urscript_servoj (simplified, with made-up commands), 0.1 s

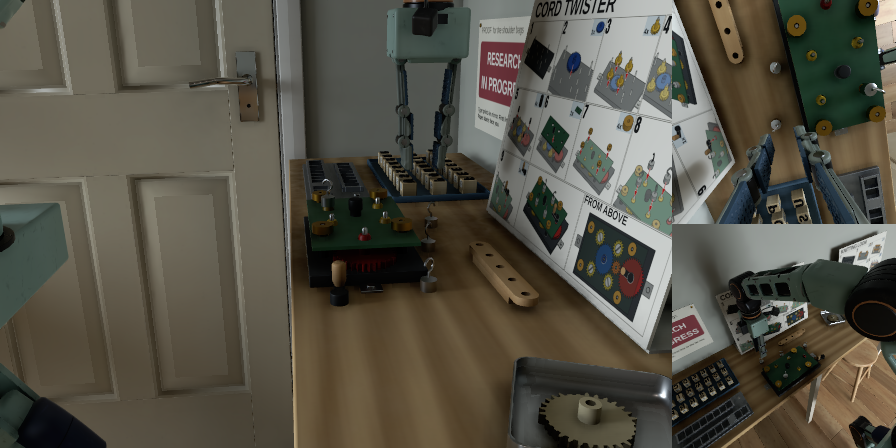R joints -25 36 -12 75 8 70 102, 577 178 107, -1 1 -100, -100 0 1, 30. Torso joints 283. Base. Camera 401 -610 261, 7 95 -30, 100 -8 -2
servoj([-0.4421, 0.6345, -0.2134, 1.3091, 0.1474, 1.2219, 1.7857])
rq_move(200)
set_torso([0.283])
set_base([0.000, 0.000, 0.0000])

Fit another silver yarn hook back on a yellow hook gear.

servoj([-0.4345, 0.6802, -0.2089, 1.3009, 0.1559, 1.1742, 1.7791])
